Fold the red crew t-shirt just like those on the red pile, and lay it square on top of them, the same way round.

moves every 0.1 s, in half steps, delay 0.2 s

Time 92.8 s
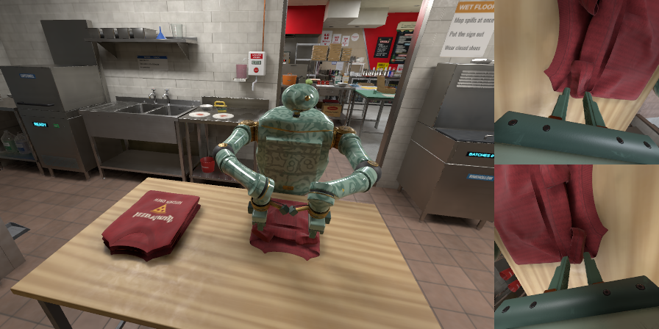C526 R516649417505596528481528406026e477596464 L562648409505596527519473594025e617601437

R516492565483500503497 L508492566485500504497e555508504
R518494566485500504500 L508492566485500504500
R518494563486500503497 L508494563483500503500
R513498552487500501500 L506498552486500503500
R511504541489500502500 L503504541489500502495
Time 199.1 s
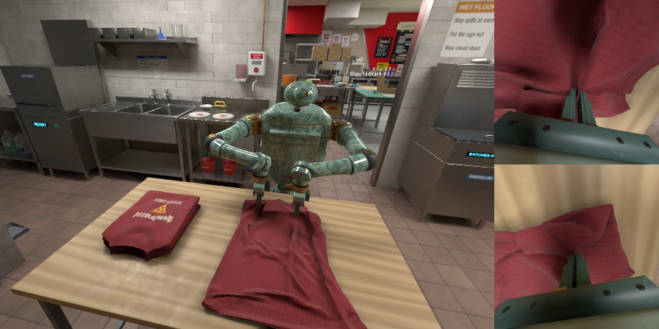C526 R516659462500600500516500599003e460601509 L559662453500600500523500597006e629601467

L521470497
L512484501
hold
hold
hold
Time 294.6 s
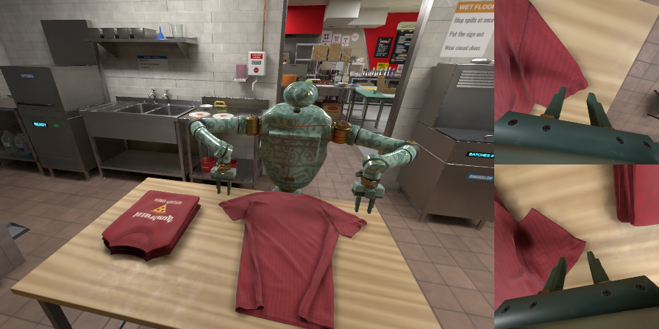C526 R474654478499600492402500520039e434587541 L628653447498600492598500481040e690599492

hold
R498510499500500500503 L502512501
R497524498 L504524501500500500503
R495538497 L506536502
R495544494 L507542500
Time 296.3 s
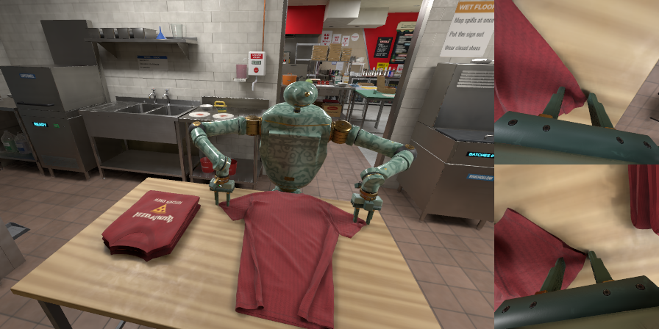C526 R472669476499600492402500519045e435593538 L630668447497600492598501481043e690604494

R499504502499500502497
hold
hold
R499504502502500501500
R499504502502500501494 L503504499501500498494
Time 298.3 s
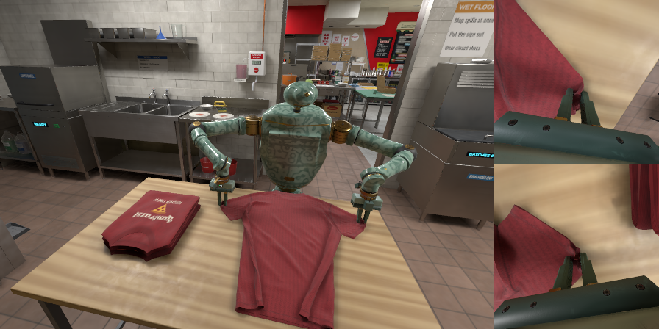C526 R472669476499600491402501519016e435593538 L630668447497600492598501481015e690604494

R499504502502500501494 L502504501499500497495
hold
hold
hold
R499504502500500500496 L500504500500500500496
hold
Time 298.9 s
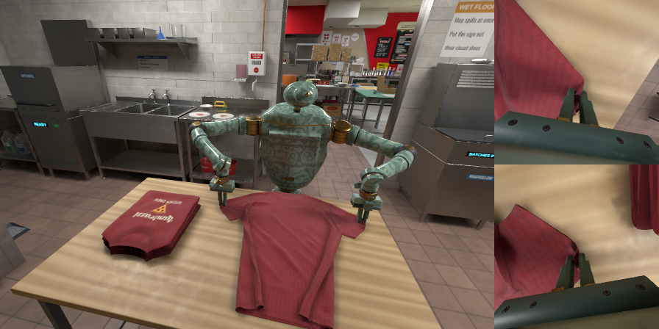C526 R472669476499600492402500519011e435593538 L630668447498600491598500481011e690605494

R499504502500500500503 L503504499501500498503
hold
R499504502502500501495 L500504500500500500495
hold
hold
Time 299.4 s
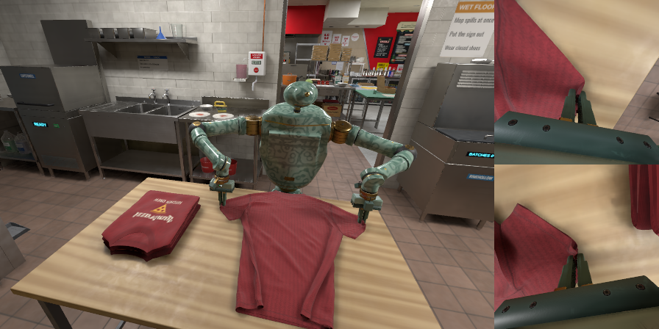C526 R472669476499600491402501519006e435593538 L631668447498600492598500481007e690605494

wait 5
L502492501
L501480503498500499500
L496470502
L493464503497500501500
L491460503497500501500
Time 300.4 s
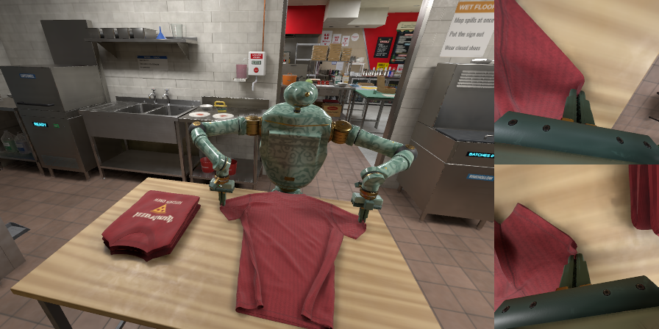C526 R472669476499600492402500519003e435593538 L631667447498600491598500481003e690604494

L488458507497500501500
L484456506497500501500
L481456506497500501500
L476456507497500501500
L473454508496500499500
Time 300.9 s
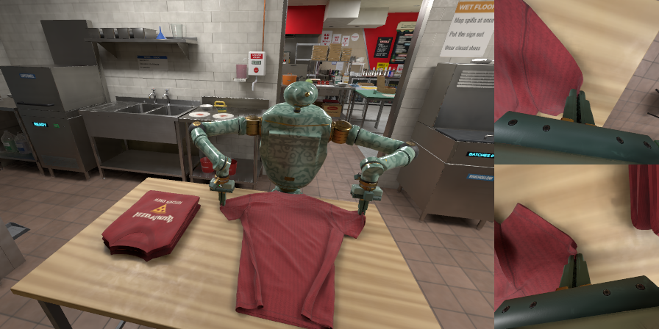C526 R472669476499600492402500519003e435593538 L628656449498599488598500481003e691601494

L464454510493500495500
L455452513491500492500
L440448517491500489500
L428446521489500488500
L418450521489502488500e419448430
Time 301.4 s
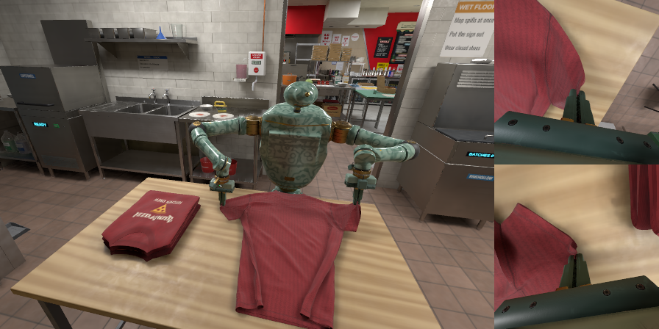C526 R472669476499600492402500519003e435593538 L620645451500599483598496481003e687597488

L411454524489502488500
L408464525489502488500
L408478525489500488500
L411494524491502489500
L413506525491502489500
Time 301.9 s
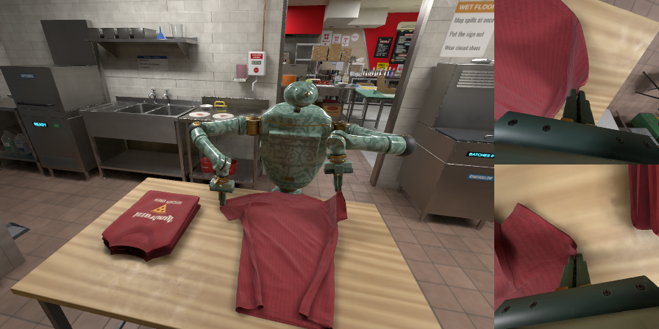C526 R472669476499600492402500519003e435593538 L599633457512596473597483481003e665584471

L413516525489504488500
L414522523488504489500
L417528523490504490500
L419532522491502489500e385508499
L426534520491502489500e392514506
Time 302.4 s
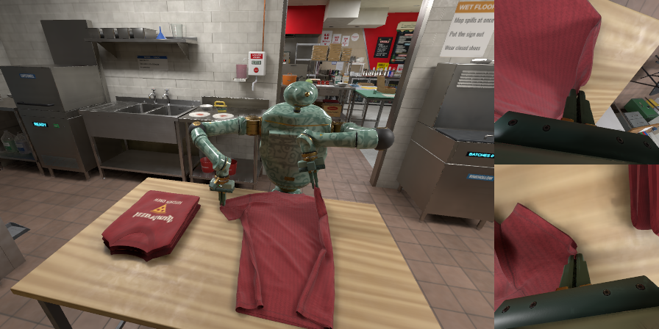C526 R472669476499600492402500519003e435593538 L577635463523590464593469481003e634575463

L433534517490504490500
L442534514491504492500
L450536512494502491500
L456538511496502492500
L460538509496502495500
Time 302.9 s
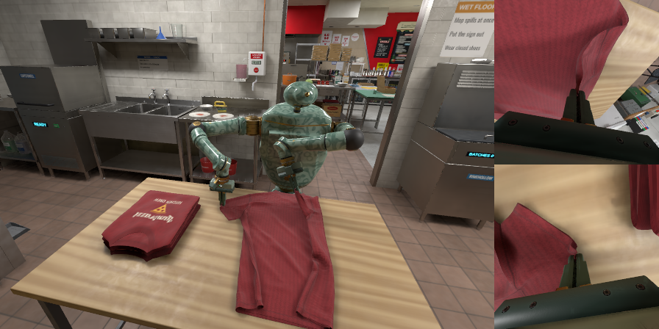C526 R472669476499600492402500519003e435593538 L559643468530584455589458483003e606577465

L464540507496502495500
L468540507496502495500
L474538506496502495500
L477534506496502495500
L481530504496502495500
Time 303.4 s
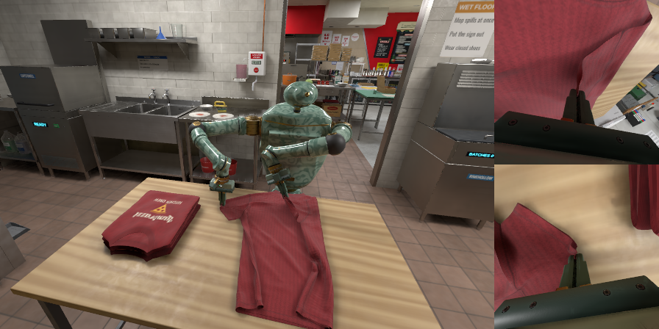C526 R472669476499600492402500519003e435593538 L549654470535580452586452483003e592585470

L483528503498502496500
L490516500
L497506501
hold
hold
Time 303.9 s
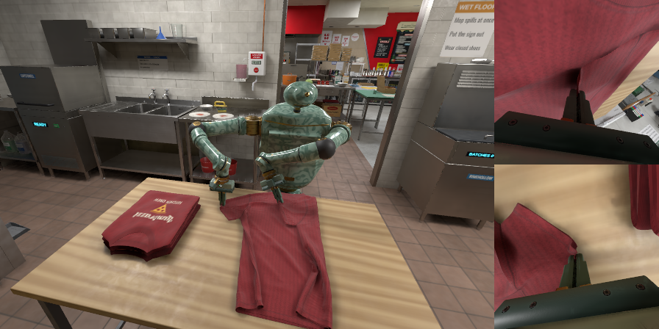C526 R472669476499600492402500519003e435593538 L544661471538578450584449484003e585591473

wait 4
L497506501499500497500
L494514501499500494510
L496512502499500494505
L499506502498500496516
hold
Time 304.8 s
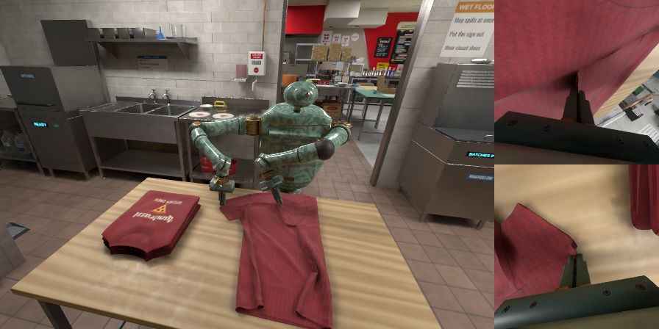C526 R472669476499600492402500519003e435593538 L544663471539577449583447484006e584592474

hold
hold
hold
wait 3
L491494506502500501500e496504502
L482488512502500504500e495500504
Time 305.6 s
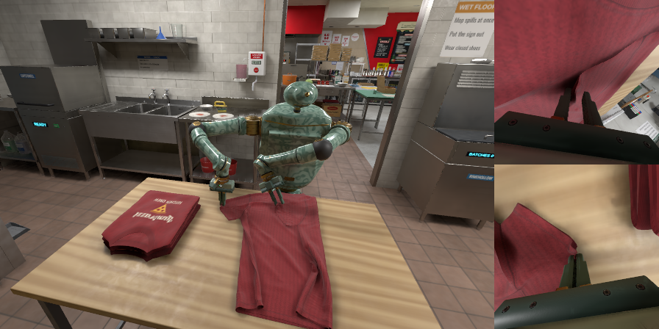C526 R472669476499600492402500519003e435593538 L543664471540576449582446484022e583593475

L477482516501500506500
L480478515501500506500
L484476513501500506500
L488474511502500508500
L491470506502500511500
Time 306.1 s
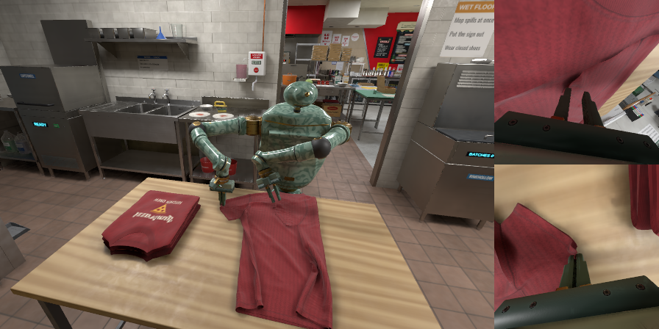C526 R472669476499600492402500519003e435593538 L539660474537578450584449483022e581591476

L499466502502500511500
L511460495503500517500
L526454486504500522500
L546448471505500525500
L563448461505500525500e615486452
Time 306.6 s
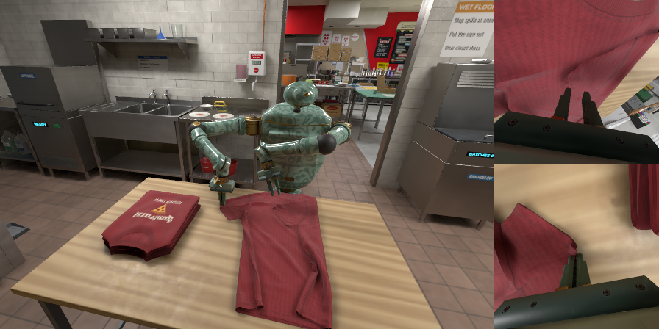C526 R472669476499600492402500519003e435593538 L539651475527583451590460482022e585585474

L573458458505498525500e633504455
L579472455506498523497
L579486452505500518500
L576496453503500514497
L573500453500498510500
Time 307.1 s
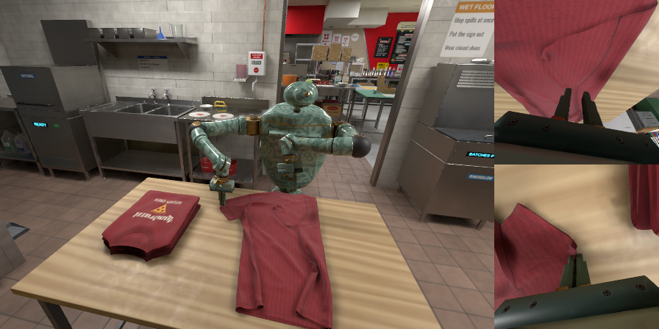C526 R472669476499600492402500519003e435593538 L556640465507589456597482481019e615583462

L575502450502498508500
L577504448503500507500
L577504448501500506500
L572504452500500507500e588540531
L569506452500500507497
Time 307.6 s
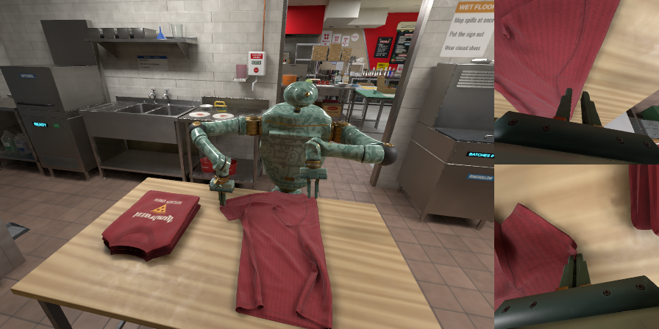C526 R472669476499600492402500519003e435593538 L576641452499591458598492480018e645592463

L565508455501500506500
L558506457501498506500
L550506462
L543506469501500503500
L527504482
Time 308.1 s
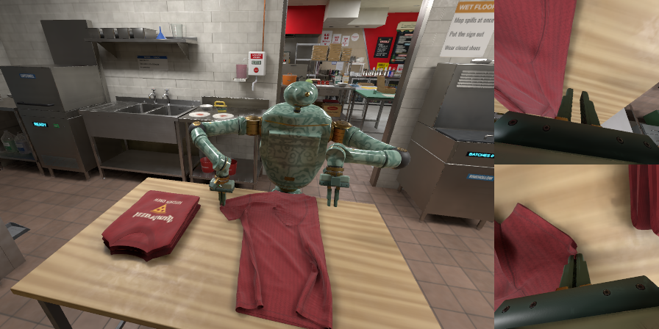C526 R472669476499600492402500519003e435593538 L592642440493591459598499481015e666600472

hold
hold
hold
hold
hold
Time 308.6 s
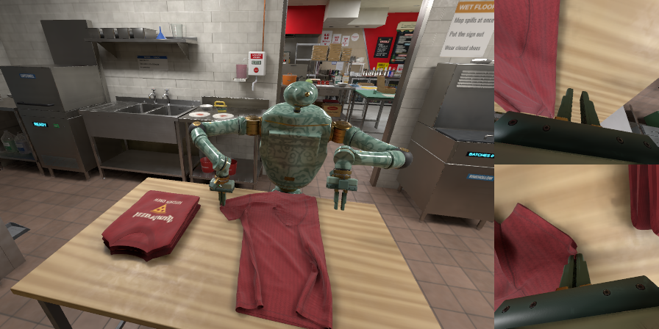C526 R472669476499600492402500519003e435593538 L597643436492591459598500481015e671602475

R501492503497500501500
R503478507
R505466506 L500498500
R508460506499500502500
R510460507497500501500
R513458506497500501500
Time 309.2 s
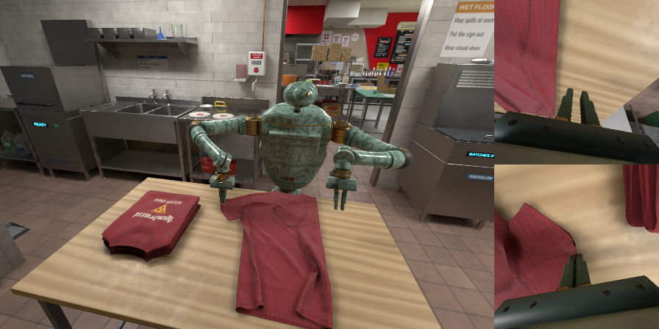C526 R472665477498600490402500519003e434592540 L597643436492591459598500481015e671602475

R517454507497500501500
R520452506497500501500
R524454507497500501500e502480497
R527454506496500502500e506474492
R537452503495500507500
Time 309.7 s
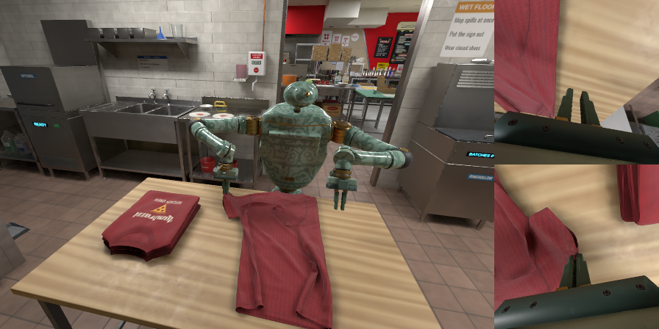C526 R476653478498599487402500519003e434589541 L597643436492591459598500481015e671602475

R548450501497500512500
R562450498497498515500
R572448494495498514500
R582450493494500515500
R591456492494500515500
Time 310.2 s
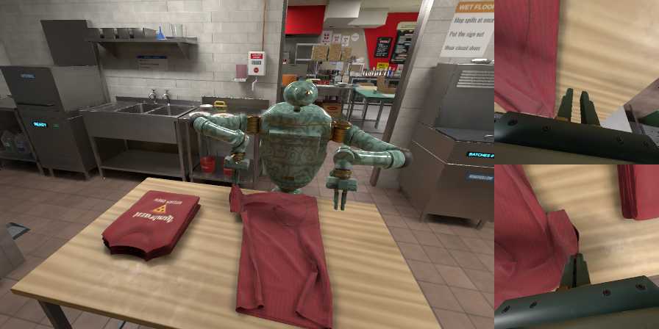C526 R489640478489598484402492519003e437581533 L597643436492591459598499481015e671601475

R592468490494498515500
R590478489494498515500
R589492490494498515500
R588506492496498517500
R588518492496496517500
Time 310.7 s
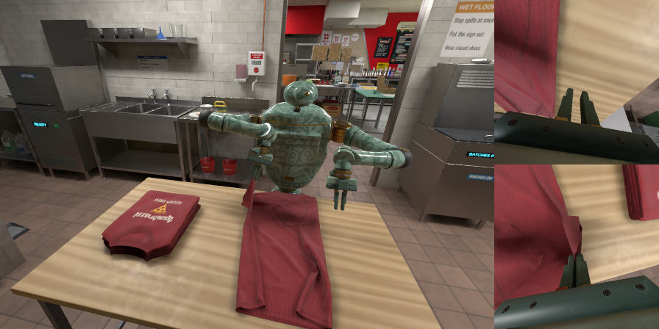C526 R512631475475594478404479519003e455570511 L597643436492591459598499481015e671601475

R588524492494496515500
R584528490494496513500
R581532492495498514500
R572534491495498514500
R566534492494496513500
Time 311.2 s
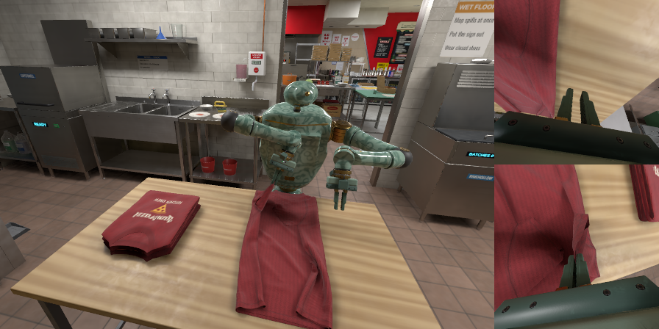C526 R534637472462589474408466518003e483568493 L597643436492591459598499481015e671601475

R556534492495496511500
R551534493498498511500
R543538493499498509500
R541540494497498508500
R535540495498498506500
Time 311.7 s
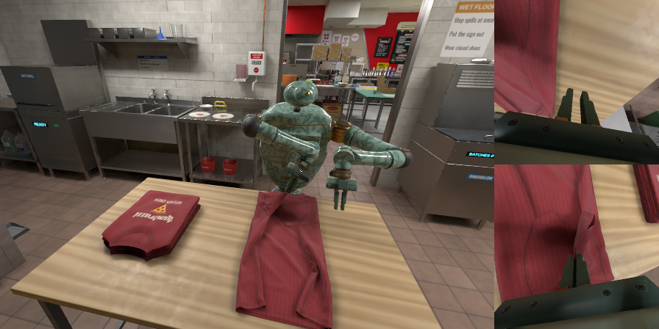C526 R550646470453583471412456517003e507573487 L597643436492591459598499481015e671601475

R531540497498498506500
R527538496498498506500
R522536496498498506500
R518532498499498504500
R514528497499498504500
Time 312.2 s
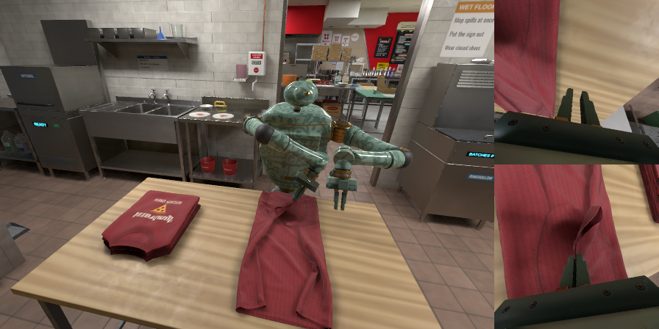C526 R558657468448579469415451517003e522580487 L597643436492591459598500481015e671601475

R508516498
hold
hold
hold
hold
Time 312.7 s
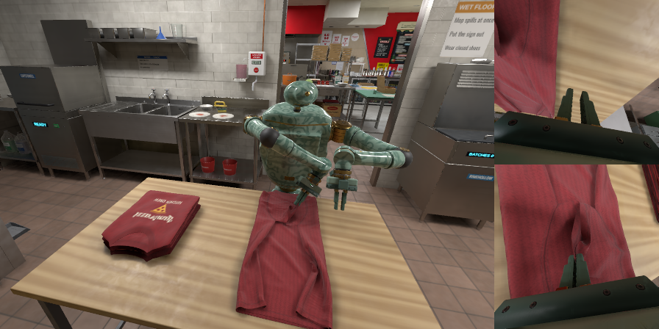C526 R561662467446578468416448516003e527584487 L597643436492591459598500481015e671601475

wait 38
R510504500
R519506496
R521506495
R515504496500500500510
R508502498500500500506
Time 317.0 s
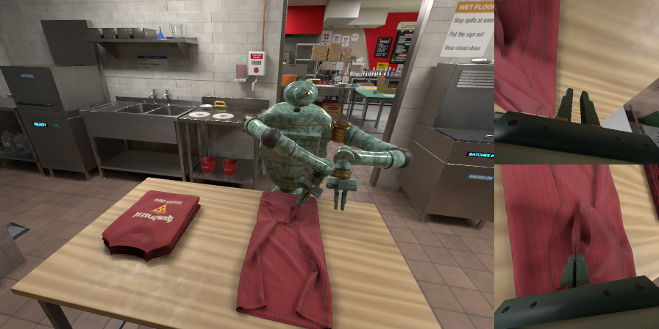C526 R563663467446578468416448516003e529585488 L597643436492591459598500481015e671601475

R503500499498500499509
hold
R500500500500500500500
hold
hold
